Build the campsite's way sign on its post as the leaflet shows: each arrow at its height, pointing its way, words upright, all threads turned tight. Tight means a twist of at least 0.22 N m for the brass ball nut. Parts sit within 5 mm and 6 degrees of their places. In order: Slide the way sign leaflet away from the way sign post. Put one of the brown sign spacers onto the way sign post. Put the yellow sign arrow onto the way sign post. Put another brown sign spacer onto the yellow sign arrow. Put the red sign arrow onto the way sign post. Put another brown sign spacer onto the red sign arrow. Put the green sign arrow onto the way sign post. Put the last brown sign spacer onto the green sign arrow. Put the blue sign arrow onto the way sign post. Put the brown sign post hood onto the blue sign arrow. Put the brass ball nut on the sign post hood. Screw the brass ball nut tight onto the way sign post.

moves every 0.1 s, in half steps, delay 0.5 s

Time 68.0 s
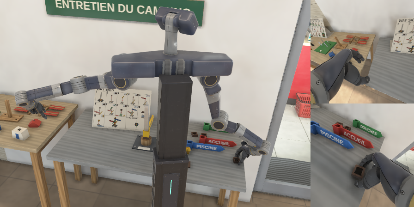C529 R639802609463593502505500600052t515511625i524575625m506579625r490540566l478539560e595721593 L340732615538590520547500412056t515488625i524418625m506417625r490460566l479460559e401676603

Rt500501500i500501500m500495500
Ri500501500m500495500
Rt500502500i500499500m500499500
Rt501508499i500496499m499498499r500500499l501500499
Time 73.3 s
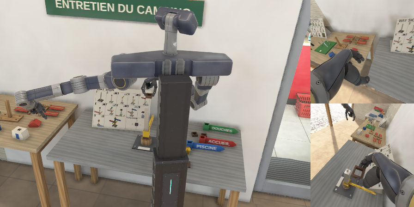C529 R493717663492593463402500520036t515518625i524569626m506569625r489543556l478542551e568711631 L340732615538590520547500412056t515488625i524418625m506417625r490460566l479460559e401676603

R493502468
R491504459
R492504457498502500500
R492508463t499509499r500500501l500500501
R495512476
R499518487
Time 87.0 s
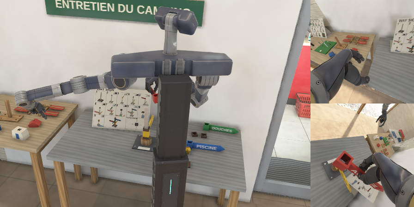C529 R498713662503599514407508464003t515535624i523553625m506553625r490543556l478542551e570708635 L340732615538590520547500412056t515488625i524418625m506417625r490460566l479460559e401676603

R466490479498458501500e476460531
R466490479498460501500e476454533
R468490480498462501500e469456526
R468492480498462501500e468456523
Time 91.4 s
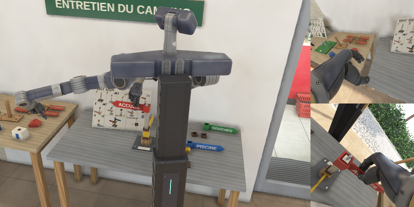C529 R474733653486599498487496401003t514534624i523553625m506552624r490543556l478542551e547692645 L340732615538590520547500412056t515488625i524418625m506417625r490460566l479460559e401676603

R507566498e488508491
R507566498e484508490
R507564498
R507558498
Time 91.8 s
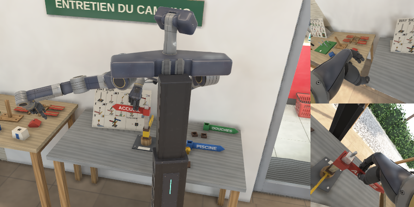C529 R474740652487599498487496401003t514534624i523553625m506552624r490543556l478542551e547693644 L340732615538590520547500412056t515488625i524418625m506417625r490460566l479460559e402676603

R505548497
R502534499499500498500
R500518498
R500506498500500498500
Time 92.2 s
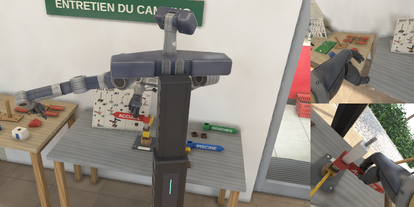C529 R474755653487599498487496401003t514535624i523553625m506552624r490543556l478542551e545695642 L340732615538590520547500412056t515488625i524418625m506417625r490460566l479460559e401676603

R502500499
hold
hold
R502500499t501507498i500497499m500497499
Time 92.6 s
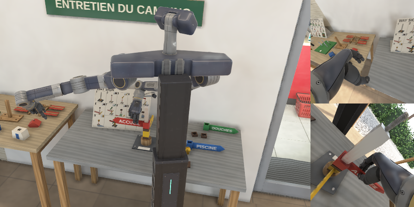C529 R474764653488599497487495401003t515534624i523553625m506552624r490543556l478542551e540695640 L340732615538590520547500412056t515488625i524418625m506417625r490460566l479460559e402676603

Rt500499500i500499500m500499500
Rt500498500i500502500m500501500
Rt500497500i500503500m500503500
R504496499t500497500i500504500m500504500
R505488497t500493500i500511500m500511500r500499502l500499501
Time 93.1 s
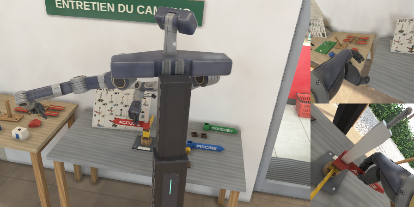C529 R473765653489599497487496401003t515535624i523553625m506552624r490543556l478542551e539694640 L340732615538590520547500412056t515488625i524418625m506417625r490460566l479460559e401676603

R505472497t500485500i500518500m500519500r501496504l501498505
R509452498498502500500t500479500i500523500m500525501r500499505l500499503
R514432501496506499500t500474500i500526500m500527501r500499503l501498505
R520424509492512498500t500480500i500522500m500522501r500501505l500500503
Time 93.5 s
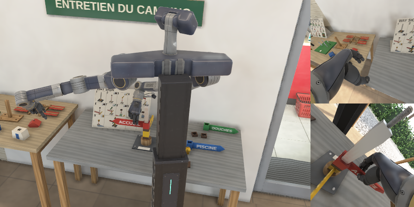C529 R473765653489599498487496401008t515532624i524556625m506555624r490543556l478542551e538694640 L340732615538590520547500412056t515488625i524418625m506417625r490460566l479460559e401676603

R524440518487522495500m500513500
R526464529481530493500t500496500l500500502
R527480533479534495500r500500502
R528488536478534497500
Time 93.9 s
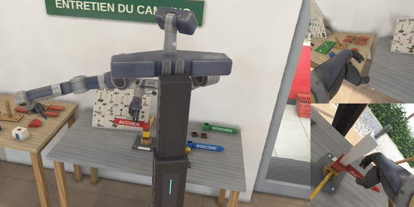C529 R474757653489599497486495401047t515515624i524576626m506577625r490541560l478541554e542695641 L340732615538590520547500412056t515488625i524418625m506417625r490460566l479460559e401676603

R529492534476534498500l501500501
R531492534478536499500r500499501
R535492535479536501500
R538496532479536503500l500499501e536506504
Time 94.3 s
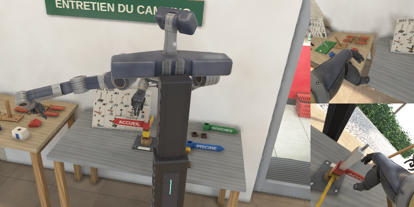C529 R479746658491599488468485406080t515499624i524594626m506594626r490541564l478540558e548694644 L340732615538590520547500412056t515488625i524418625m506417625r490460566l479460559e401676603

R544500529481538502500
R551506527485540501500
R557510520489542502500
R562514515492544498500
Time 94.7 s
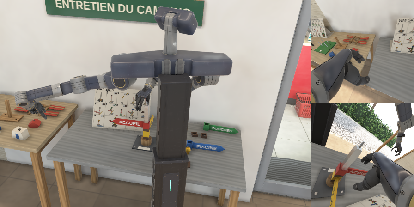C529 R485745666487596474444471422080t515499624i524594626m506594626r490541565l479540559e552694645 L340732615538590520547500412056t515488625i524418625m506417625r490460566l479460559e401676603

R569520512495544497500
R574524509495544495500
R575528504496544491500
R576530502496544489500
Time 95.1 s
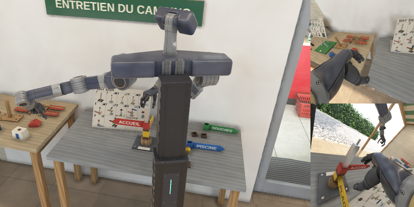C529 R494745672477591466425461446080t515499624i524594626m506594626r490540566l478539560e562699644 L340732615538590520547500412056t515488625i524418625m506417625r490460566l479460559e401676603

R578532500496544489500
R578532500495544488500e525528430
R578530500495544488500e516524434
R578530502494544490500e505522437
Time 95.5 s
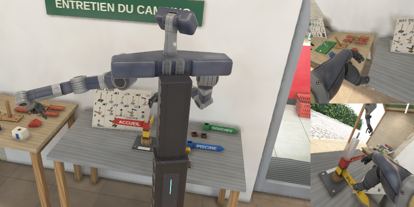C529 R509750675469591472411462476080t515499624i524594626m506594626r490540566l478539560e577710632 L340732615538590520547500412056t515488625i524418625m506417625r490460566l479460559e401676603

R576532502494544490500
R574532501492542490500
R574530501492542492500
R574530501491542494500
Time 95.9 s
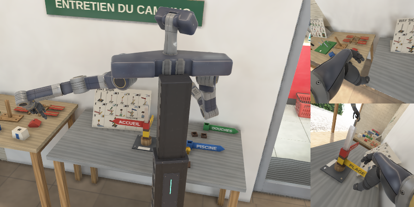C529 R525757676469593479405470509080t515499624i524594626m506594626r490540566l478539560e584718616 L340731615538590520547500412056t515488625i524418625m506417625r490460566l479460559e401676603

R572530501491542494500
R571528503491540494500
R569528502491540496500
R567528502488540497500
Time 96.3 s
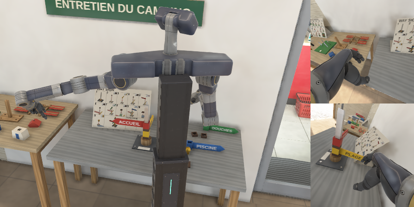C529 R542764677469594484412478542080t515499624i524594626m506594626r490540566l478539560e584722603 L340732615538590520547500412056t515488625i524418625m506417625r490460566l479460559e401676603

R567528502488538497500
R567526502490538498500
R566526501492538498500
R562526500492536500500
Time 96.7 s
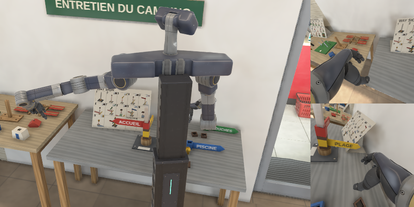C529 R557770678468594488429485568080t515499624i524594626m506594626r490540566l478539560e580724595 L340732615538590520547500412056t515488625i524418625m506417625r490460566l479460559e401676603

R560528500490536500500
R553530500492534500500
R539538499494526501500
R525542500496520501500
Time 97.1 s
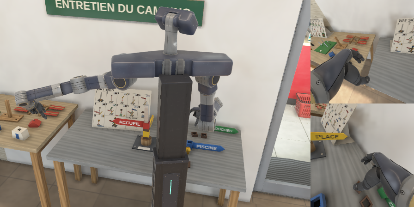C529 R571776679466594490452492587080t515499624i524594626m506594626r490540566l478539560e578725592 L340732615538590520547500412056t515488625i524418625m506417625r490460566l479460559e401676603

R509534498
R499522498498504500500
R499512498
hold
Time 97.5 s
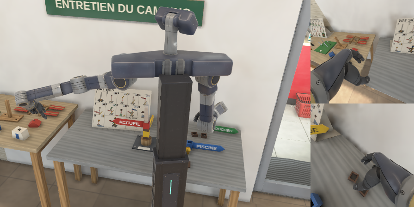C529 R583783680463593493476498597080t515499624i524594626m506594626r490540566l478539560e577725591 L340732615538590520547500412056t515488625i524418625m506417625r490460566l479460559e401676603

hold
hold
R492518498t500504500i500496500m500495500
R484538496
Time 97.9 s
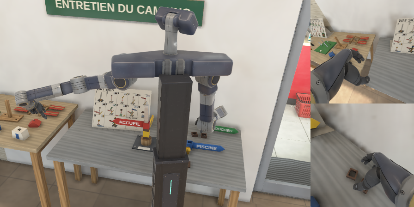C529 R584790680463593493483500599080t515499624i524594626m506594626r490540566l478539560e577725591 L340732615538590520547500412056t515488625i524418625m506417625r490460566l479460559e401676603

R482548496t500504500i500496500m500495500
R484546496502500499500t500504500i500496500m500495500
R488534497t500504500i500496500m500495500
R492518498t500504500i500496500m500495500
R499508498t500504500i500496500m500495500
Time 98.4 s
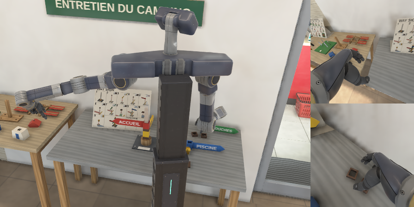C529 R584792680463593493483500599079t515500624i524594626m506593626r490540566l478539560e577725591 L340732615538590520547500412056t515488625i524418625m506417625r490460566l479460559e401676603

Rt500504500i500496500m500495500
Rt500504500i500496500m500495500
Rt500504500i500496500m500495500
Rt500504500i500495500m500495500
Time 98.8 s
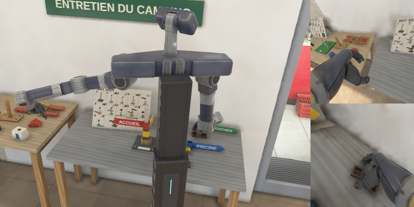C529 R580801679463593494483500599067t515505624i524588626m506586626r490540566l478539560e578725592 L340732615538590520547500412056t515488625i524418625m506417625r490460566l479460559e401676603

Rt500504500i500495500m500495500
Rt500504500i500495500m500495500
Rt500504500i500495500m500495500
Rt500504500i500495500m500495500
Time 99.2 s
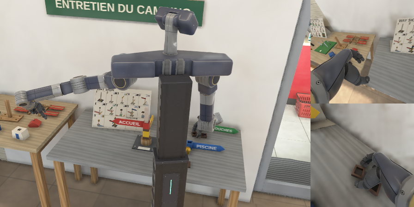C529 R579802679463593494483500599058t515510624i524583626m506581626r490540566l478539560e578725592 L340732615538590520547500412056t515488625i524418625m506417625r490460566l479460559e401676603

Rt500504500i500494500m500495500
Rt500504500i500494500m500495500
Rt500505500i500494500m500495500
Rt501500500i500499500m500497500
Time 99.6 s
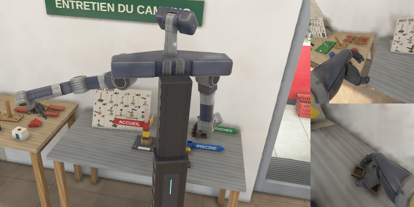C529 R579802679463593494483500599048t515514624i524578626m506576625r490540566l478539560e577725592 L340732615538590520547500412056t515488625i524418625m506417625r490460566l479460559e401676603

Rt501505499i500498499m500498499
Rt501510498i499496498m499497498r500500498l501501498
Rt500514498i499494499m499495498r500500497
R502496499t500512498l501500497
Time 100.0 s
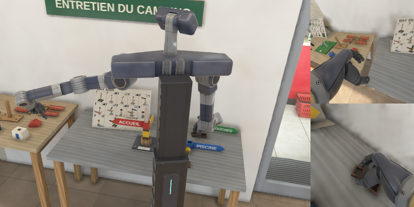C529 R579802679463593494483500599038t515518625i524571626m507571626r490540566l478539560e577725592 L340732615538590520547500412056t515488625i524418625m506417625r490460566l479460559e401676603

R502478499t500508499i500495499m500496499r500500497l501500497
R500456500r500500497
R498434500r500500497l500500498
R494416501500500502500r500500497l500500498
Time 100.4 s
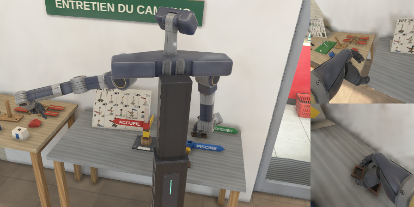C529 R579802679463593494483500599037t515519624i524570625m507570625r490540566l479539559e577725592 L340732615538590520547500412056t515488625i524418625m506417625r490460566l479460559e401676603

R479408503497502503500
R466406506495504503500t501510498i499495499m500495499r500501497l500501498
R455408508495506503500t501511498i499494499l500501498
R449412508495508503500t501512498
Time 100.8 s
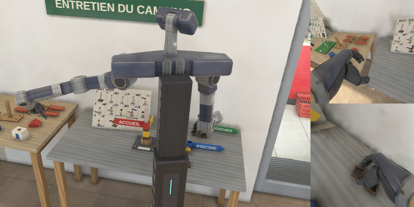C529 R579797679463593494483500599036t515519624i524570625m506570625r490540562l479540556e576725591 L340732615538590520547500412056t515488625i524418625m506417625r490460566l479460559e401676603

R444414509495508503500r499501499l500501498
R444412509495508505500r499501499
R444412509495508505500
R444414509497508505500
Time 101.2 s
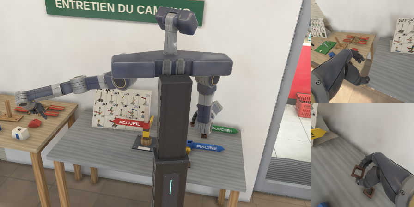C529 R575778680462592493485501599036t515519624i524570625m506570625r491540559l479540554e572726587 L340732615538590520547500412056t515488625i524418625m506417625r490460566l479460559e401676603

R444414509497508505500r500502499e530498530
R444412509495508505500e537494542
R447412508495508503500
R443414507497508505500
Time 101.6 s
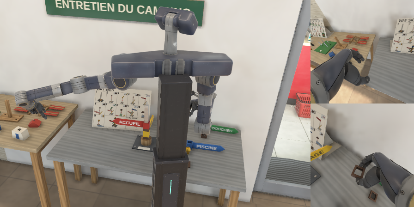C529 R562759682460591492491504599036t515519624i524570625m507570625r490541557l478541551e571726586 L340732615538590520547500412056t515488625i524418625m506417625r490460566l479460559e401676603

R440416500497508505500
R437420489497508503500
R432426475500510502500
R431436463500512500500
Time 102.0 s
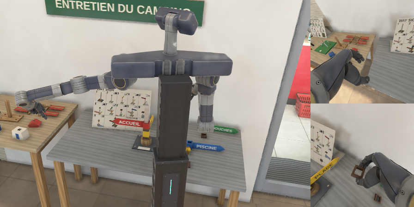C529 R550740684457590492497507600036t515519624i523570625m507570625r490543556l478541551e577725592 L340732615538590520547500412056t515488625i524418625m506417625r490460566l479460559e401676603

R431452444502510499500
R432468430505510497500
R438488417505508495500
R443502412506508493500e481508485
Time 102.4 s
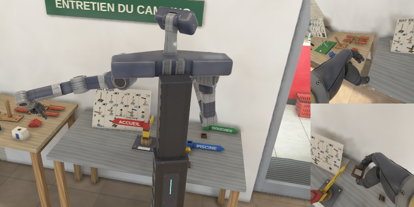C529 R536721684455589492503510599036t515519624i524570625m507570625r490543556l478541551e581722605 L340732615538590520547500412056t515488625i524418625m506417625r490460566l479460559e401676603

R447510411506508493500e481508485
R452512417506506493500e480506487
R461516431503504495500e484504488
R471520448503504495500e489504487
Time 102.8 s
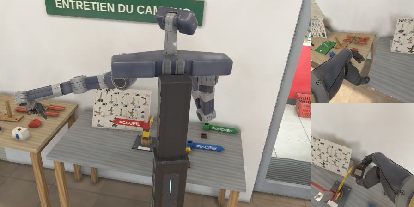C529 R520711673456590498511508599036t515519624i524570625m507570625r490543556l478541551e579721611 L340732615538590520547500412056t515488625i524418625m506417625r490460566l479460559e401676603

R485520468e495506485
R494518484t501508499i500496499m500496499
R499510494
hold
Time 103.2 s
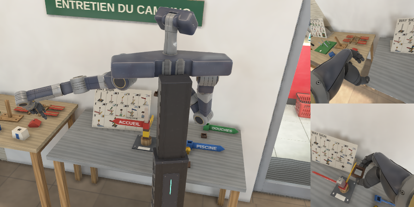C529 R508712655461592505517502598036t515519624i524570625m507570625r490543556l478541551e574723607 L340732614538590520547500412056t515488625i524418625m506417625r490460566l479460559e401676603

R504500499
hold
hold
hold
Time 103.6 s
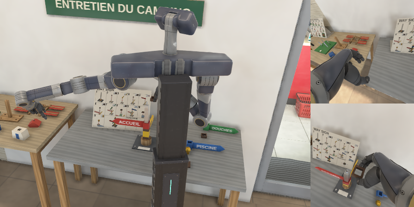C529 R504716647463593507519500598036t515519624i524570625m507570625r490543556l478541551e573724603 L340732615538590520547500412056t515488625i524418625m506417625r490460566l479460559e401676603

hold
hold
hold
R487500503
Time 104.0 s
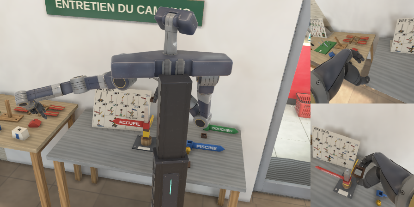C529 R504717647463593507519500598036t515519624i524570625m507570625r490543556l478541551e573724602 L340732615538590520547500412056t515488625i524418625m506417625r490460566l479460559e401676603

R472502506500502498500
R463504508499502498500
R461506509
R469508509498500500500
R481512504
R492518500
R500524498
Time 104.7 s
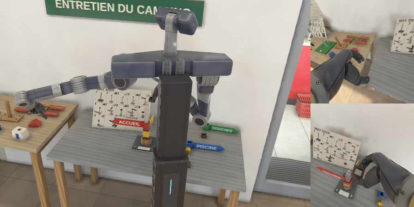C529 R501717648464593507520500598036t515519624i524570625m507570625r490543556l478541551e571723607 L340731614538590520547500412056t515488625i524418625m506417625r490460566l479460559e401676603

R502524499
R503524497
R502524499
R502524499
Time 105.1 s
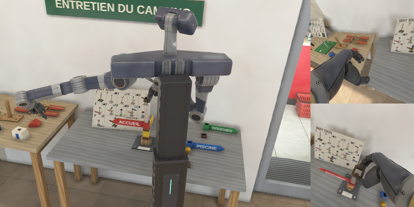C529 R493719650465593506520501598036t515519624i524570625m507570625r490543556l478541551e568720614 L340732615538590520547500412056t515488625i524418625m506417625r490460566l479460559e401676603

R504524499
R502526499
R503532497
R503540497
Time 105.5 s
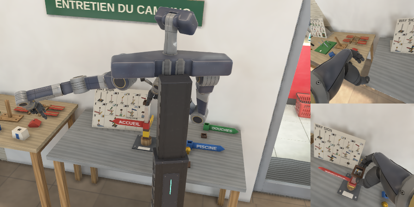C529 R493725650465593506520501598036t515519624i524570625m507570625r490543556l478541551e569722609 L340732615538590520547500412056t515488625i524418625m506417625r490460566l479460559e401676603

R502556499
R502570499
R502574499
R502570499t502510498i499495499m499495498
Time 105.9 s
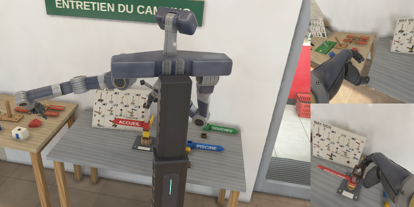C529 R493731650465593506520501598036t515519624i524570625m507570625r490543556l478541551e571724603 L340732615538590520547500412056t515488625i524418625m506417625r490460566l479460559e401676603

R502558499t502508499i499496500
R502544499m499496499
R502530499m500496499
R502516499t502509499
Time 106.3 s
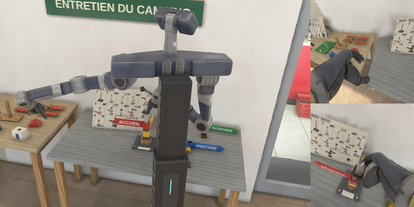C529 R493743650465593506520501598036t514519624i524570625m507570625r490543556l478541551e573725591 L340732615538590520547500412056t515488625i524418625m506417625r490460566l479460559e401676603

hold
R502500499
hold
hold
